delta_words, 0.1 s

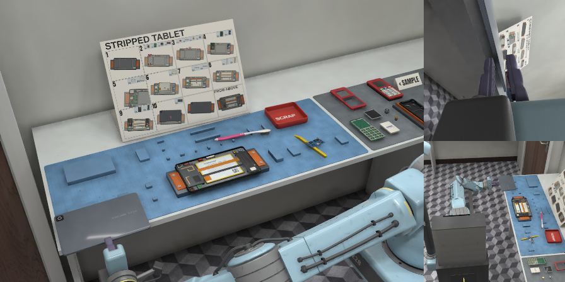R -254 882 760, -39 -9 91, 3 -100 -8, 16. Base. Camera 877, -1 60 80, 100 2 0

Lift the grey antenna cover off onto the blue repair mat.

R right 2 up 8 away 1 B500500500
